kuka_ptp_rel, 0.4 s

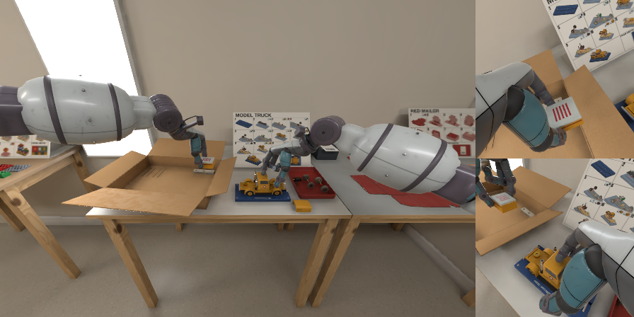R joints 112 51 -70 100 88 -61 33, 790 -124 113, -22 37 -90, 92 38 -7, 46, tips 22 13 154, 22 104 154, 8 54 93. L joints 147 44 -113 98 79 -50 60, 862 144 144, -2 -18 -98, -100 7 1, 24, tips 21 -27 153, 22 -88 155, 9 -55 78. Torso joints 292. Base. Head 0 28. Camera 264 0 470, 88 0 -47, 0 -100 0

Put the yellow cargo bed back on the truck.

R: PTP_REL {A1 -0.01, A2 -0.03, A3 -0.01, A4 -0.06, A5 0.01, A6 0.00, A7 -0.03}
R: GRIP(46.6)
R: SET_index({index_x -1.1, index_y -0.6, index_z 0.8})
L: PTP_REL {A1 0.12, A2 -8.46, A3 0.46, A4 1.68, A5 -4.37, A6 -3.36, A7 13.90}
L: GRIP(8.9)
